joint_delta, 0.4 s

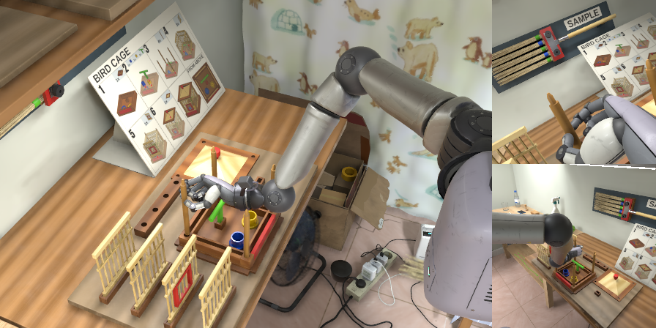R joints 93 50 34 100 -34 60 46, 583 -212 155, 76 59 -25, 62 -79 1, 3, tips 15 27 90, 16 47 92, 5 38 54, -9 36 48. Torso joints 824. Base. Camera 278 583 1019, 15 -73 -67, -98 -21 0

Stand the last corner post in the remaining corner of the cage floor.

R488491503488495509505497t500503499i500496498m500500500r500500500 B500500500
